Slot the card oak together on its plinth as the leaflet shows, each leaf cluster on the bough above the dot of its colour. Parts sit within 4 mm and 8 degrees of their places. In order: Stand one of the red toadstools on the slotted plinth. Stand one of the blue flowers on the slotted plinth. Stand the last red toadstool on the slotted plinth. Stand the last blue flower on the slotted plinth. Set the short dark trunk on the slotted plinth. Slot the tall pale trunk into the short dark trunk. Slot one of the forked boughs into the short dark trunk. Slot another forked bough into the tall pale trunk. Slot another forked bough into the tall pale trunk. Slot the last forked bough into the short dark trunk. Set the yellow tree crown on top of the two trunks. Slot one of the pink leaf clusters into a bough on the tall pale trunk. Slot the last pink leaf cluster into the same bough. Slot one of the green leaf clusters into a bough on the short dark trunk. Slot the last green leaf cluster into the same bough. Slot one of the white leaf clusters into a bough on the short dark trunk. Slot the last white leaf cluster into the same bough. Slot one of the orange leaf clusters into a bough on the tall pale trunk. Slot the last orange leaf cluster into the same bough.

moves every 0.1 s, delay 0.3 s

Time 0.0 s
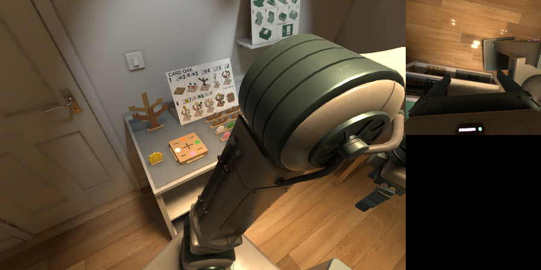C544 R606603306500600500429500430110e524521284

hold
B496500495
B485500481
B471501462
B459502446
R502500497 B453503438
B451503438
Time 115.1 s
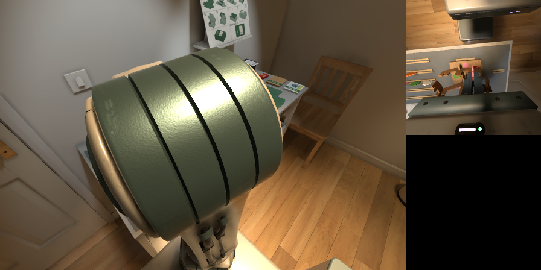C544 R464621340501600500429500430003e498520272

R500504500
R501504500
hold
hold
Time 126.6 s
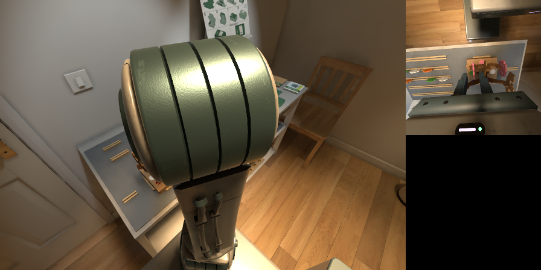C544 R478614355500600500431500428026e500519278

R513496534500481500500
R514505534500482500500
R514510533500482499500
R513513533500481499500
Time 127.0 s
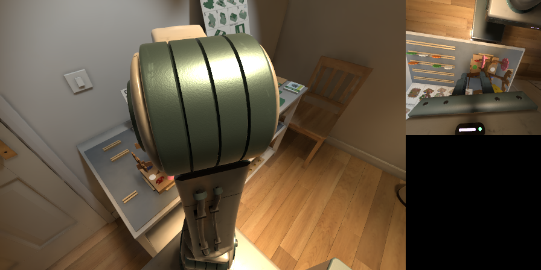C544 R482602364500600499450500414030e501519282

R513516532501481500500
R513518531501482500500
R512519529501482500500
R512520529501482500500
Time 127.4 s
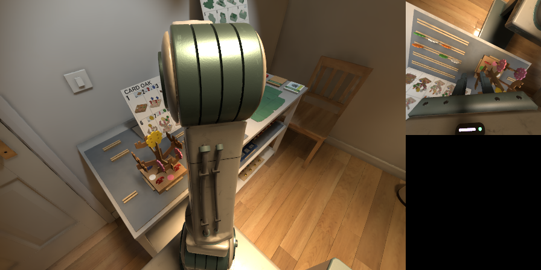C544 R488605379501600499476499403030e503521297

R512521528500482500500e512511532
R511523528500482500500
R511524527500482500500
R509525525501481500500
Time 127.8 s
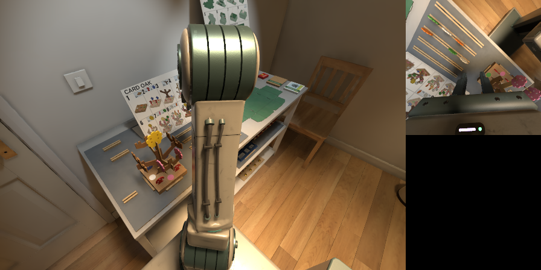C544 R492612390501600500500500400030e506524311

R509527524501481500500
R509529521500482500500
R508531519501482500500
R506533515501482500500
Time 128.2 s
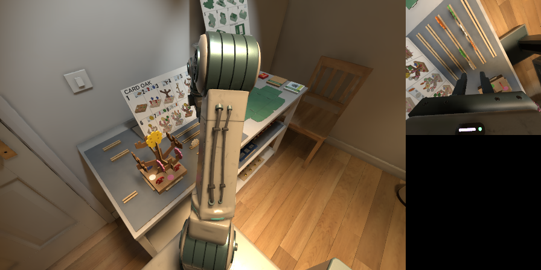C544 R497624404501600499531499405030e511530325

R505536512500483500500
R504540510500484500500
R502541506501487500500
R501537502501493500500
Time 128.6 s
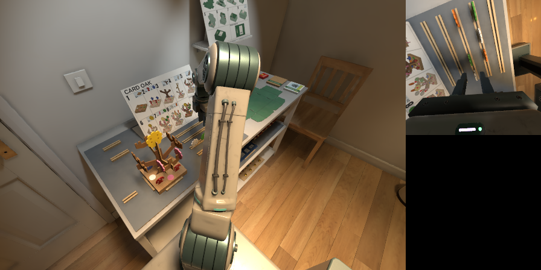C544 R501636411501600500553499415030e515537336

R500530500
R499523500
R500515500500500500500
hold
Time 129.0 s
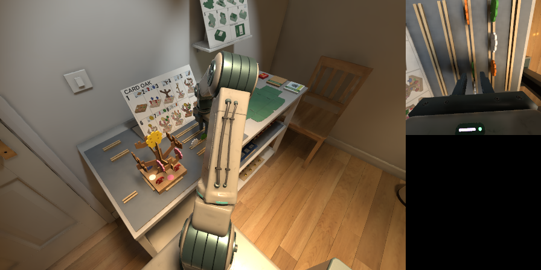C544 R502655415501600500570499429030e518545345

hold
R500500500
hold
R500500500500500500470
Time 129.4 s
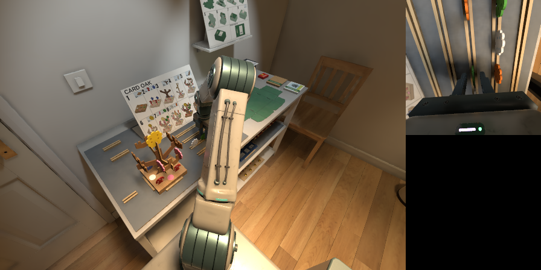C544 R502662415501600500571499429030e518548348

hold
hold
hold
R500497500
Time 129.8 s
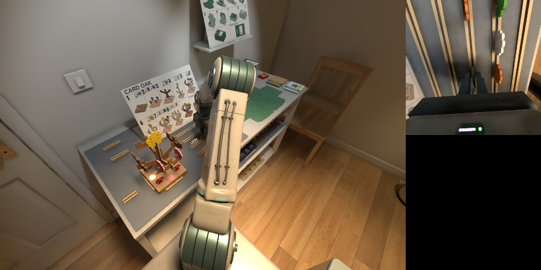C544 R502661415501600500571499429004e518548348

R500489500
R497478498
R492468493
R485463487
R478462481
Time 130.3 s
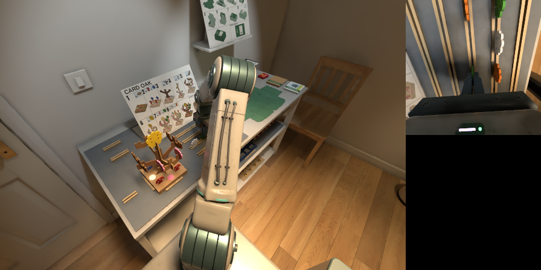C544 R502660415501600500571499429003e518547347

R474462478
R472463477
R472463477
R472464477
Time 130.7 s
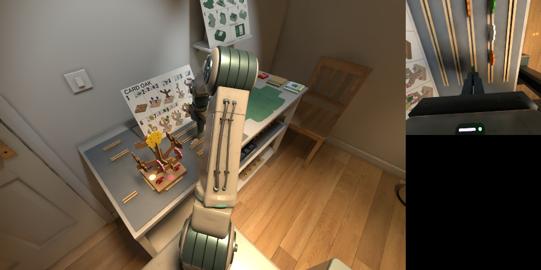C544 R496645410501600500571500429003e515539338

R472465476
R471466476
R470468476
R470472475
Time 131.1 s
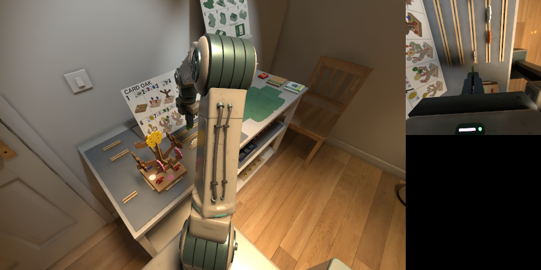C544 R485630401501600500571500429003e509530325

R472481476
R476494480
R483506486
R491512493
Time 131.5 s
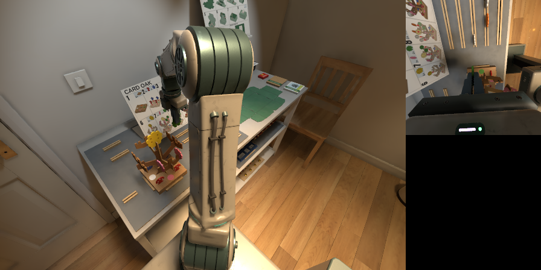C544 R473616391501600500571500429003e504525313

R497511498
R500507500
hold
hold
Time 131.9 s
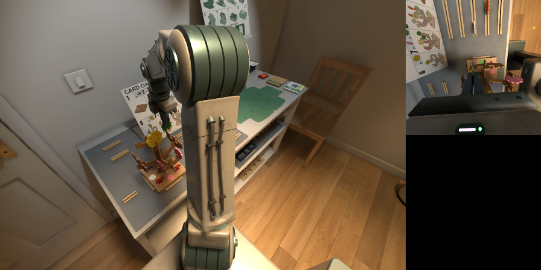C544 R464615383501600500571499429003e502524311

hold
R500501500
R500503500
R500504500
R500504500
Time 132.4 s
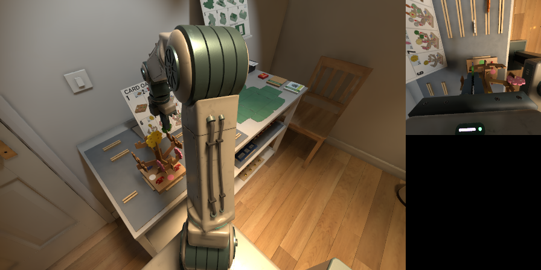C544 R464617383501600500571500429003e502524311

R500505500
R500505500
R500504500
R500504500
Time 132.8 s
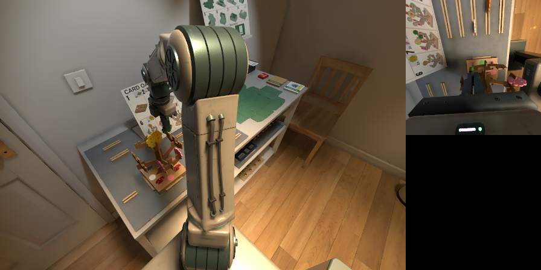C544 R464618383501600500571499429003e502524312

R500505500
R500505500
R500504500
R500504500
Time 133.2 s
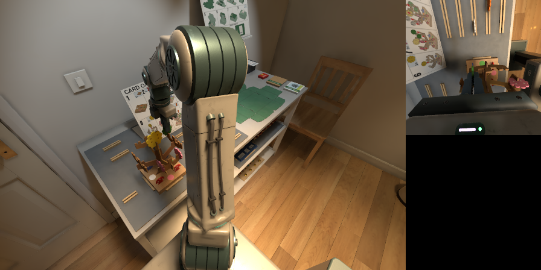C544 R464620383501600500571499429003e502525313

R500505500
R500505500
hold
hold
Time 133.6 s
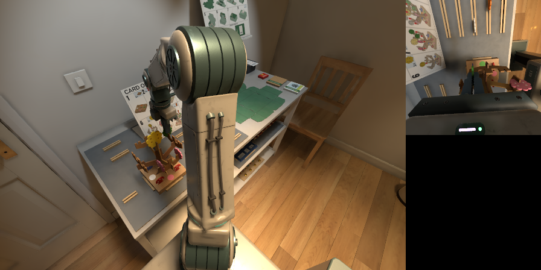C544 R464622383501600500571500429003e502525314

hold
R500500500500500500523
hold
hold
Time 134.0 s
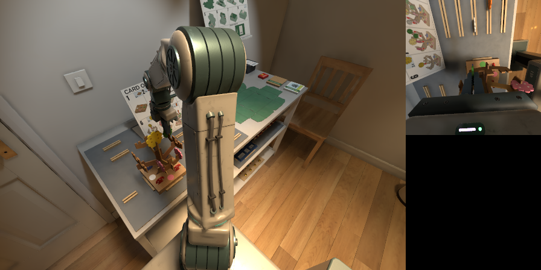C544 R464624383501600500571500429003e502525314

hold
R500496500
R500488500
R504480502
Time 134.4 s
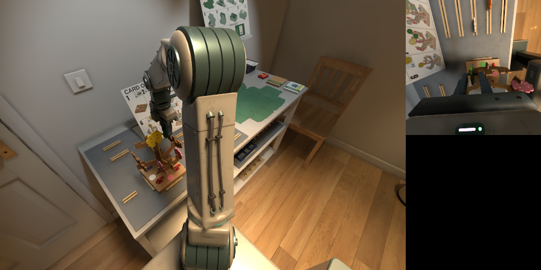C544 R464624383501600500571500429026e502525314

R514476508
R526480516500500500504
R536494523
R540507526
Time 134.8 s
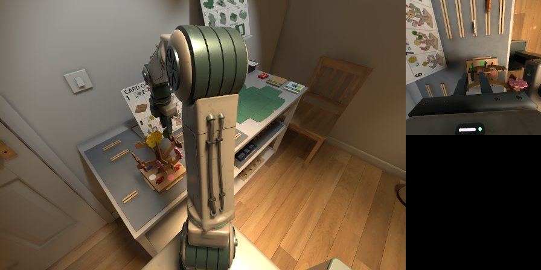C544 R465618383501600500571500429026e502524312

R542514527
R542517526
R541520525e518511522
R539521525
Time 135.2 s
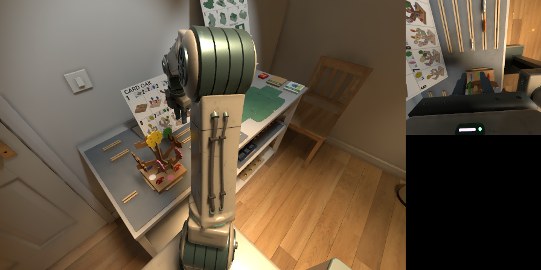C544 R480617393500600500571499429030e506525315

R540521525
R539522525
R539523525
R539524525
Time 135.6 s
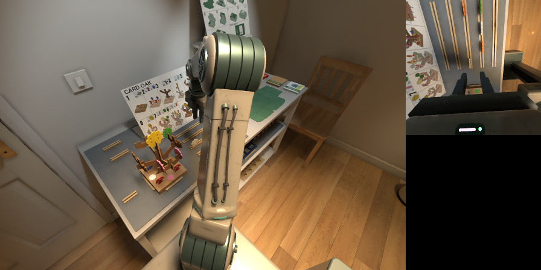C544 R498625404500600499571499429030e513530324

R538524524
R539524524
R538524524
R536526523
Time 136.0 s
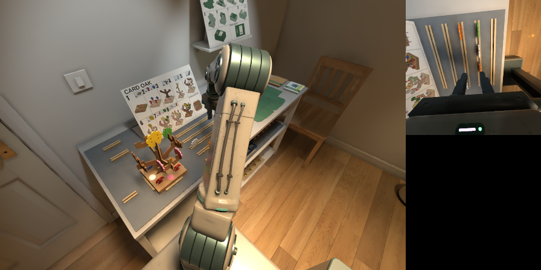C544 R515635415500600499571499429030e520538335

R533529520
R526531516
R514531509
R504527503
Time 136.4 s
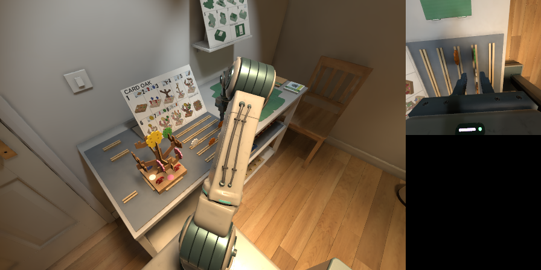C544 R531646426500600499571499429030e528548345

R500521500
R500514500
hold
hold
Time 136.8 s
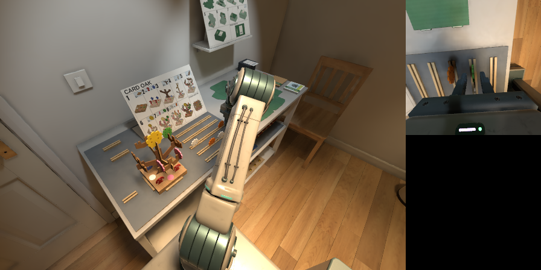C544 R536659429500600500571499429030e533557352

hold
hold
R499500500500500500470
hold
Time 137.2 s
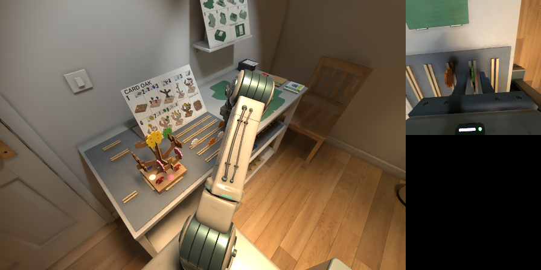C544 R536661429501600500571499429030e533559353

hold
hold
R500496500
R500487500
R498477497
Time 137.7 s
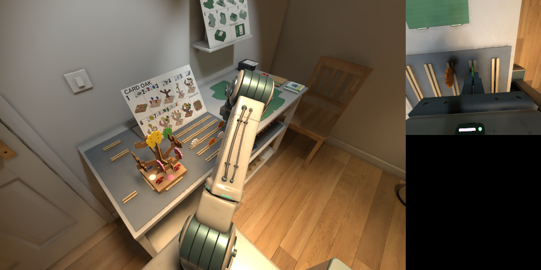C544 R536661429501600500571499429003e533559353

R492467491
R484461484
R476462476
R471466471
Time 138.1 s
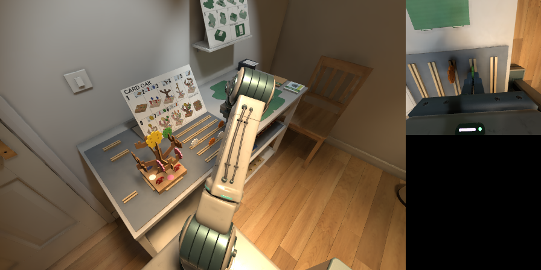C544 R536656429501600500571500429003e532556351

R469470468
R468472467
R467473467
R467473466
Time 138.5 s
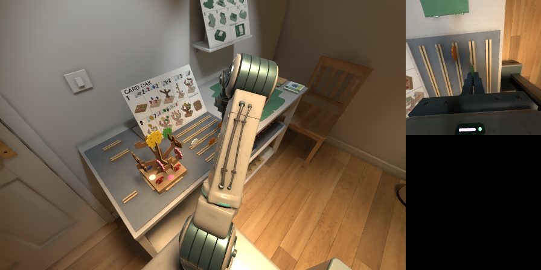C544 R526640419501600500571500429003e526543340

R467474466
R466475466
R465476466
R466477465
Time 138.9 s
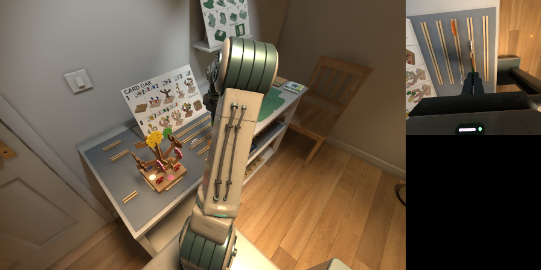C544 R512628405501600500570500429003e518531325

R466478465
R465481465
R465485465
R467492467
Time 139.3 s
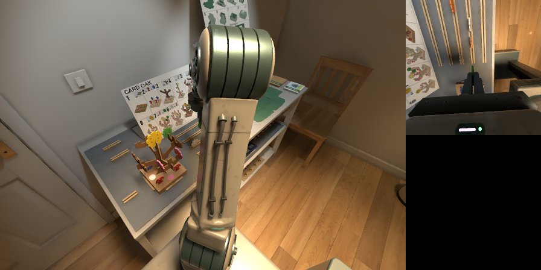C544 R498618390501600500571500429003e510524310

R473501473
R481509481
R490513490
R497512497
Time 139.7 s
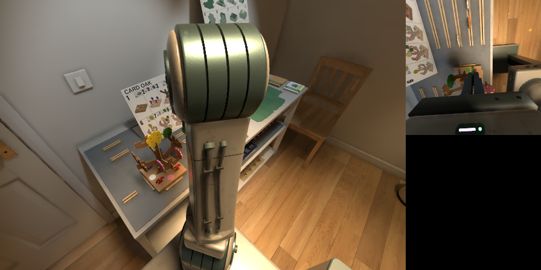C544 R483611375501600500571500429003e503520295

R499507500
R500502500
hold
hold
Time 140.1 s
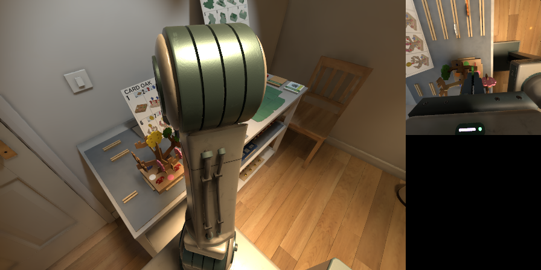C544 R478616369501600500571499429003e502520293

hold
R499502500
R499503500
R500504500
R500504500
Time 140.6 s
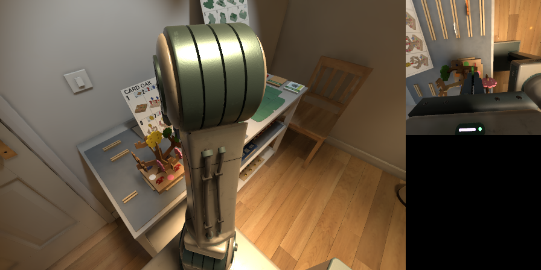C544 R478617369501600500571499429003e502520294

R500505500
R500505500
R501505500
R501505500
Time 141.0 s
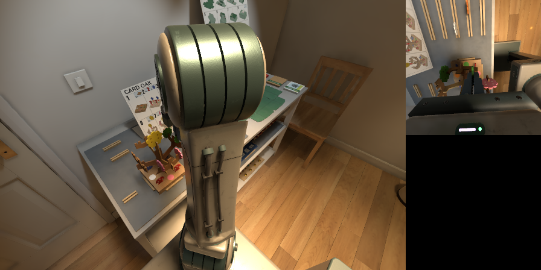C544 R478618369501600500571500429003e502520294

R501505499
R500505499
R500505500
R501505500
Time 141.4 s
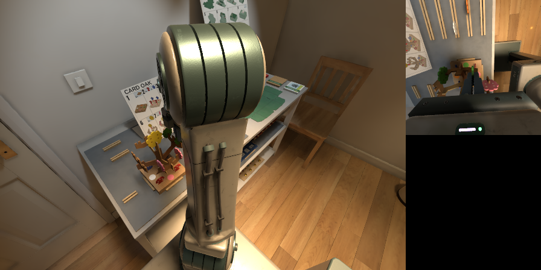C544 R478620369501600500571500429003e503520296

R501505500
R500504500
R500503500
hold
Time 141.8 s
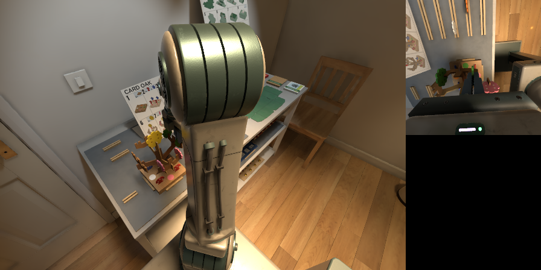C544 R478623369501600500571499429003e503520297

hold
R500500500500500500523
hold
hold
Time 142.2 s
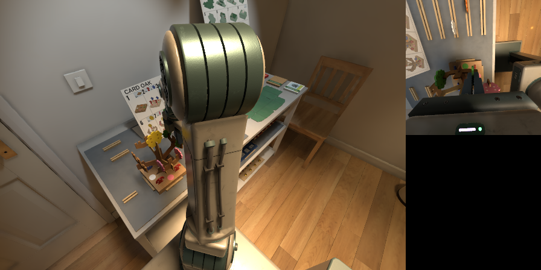C544 R478624369501600500571499429003e503521297

hold
R500499500
R500491500
R500482500
R504479509
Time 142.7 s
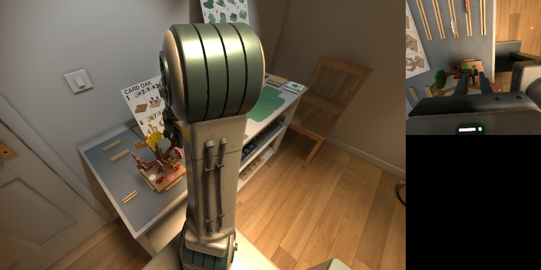C544 R478624369501600500571499429026e503521297

R508483522500500500504
R511502532
R513524536e515510544
R513537536
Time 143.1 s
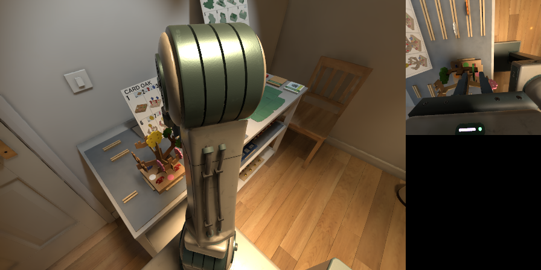C544 R479618370501600500571500429026e503520296

R513540535
R511542533
R511543532
R510543530
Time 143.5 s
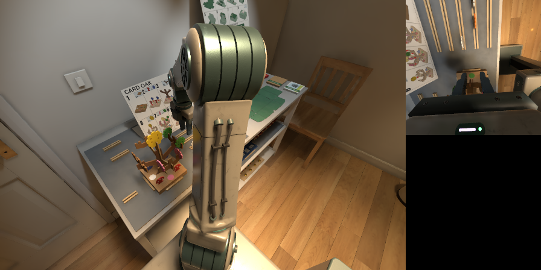C544 R483623383501600499571499429030e508524312

R509543525
R505540516
R502536508
R500528502
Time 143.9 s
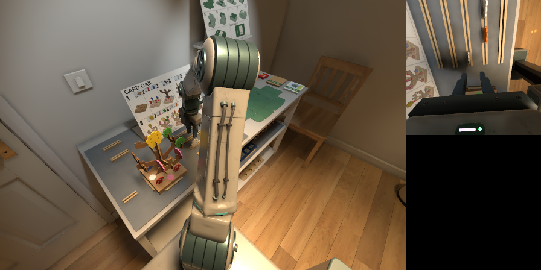C544 R488643399501600499571499429030e512534331

R500519500
R500510499
hold
R500500500
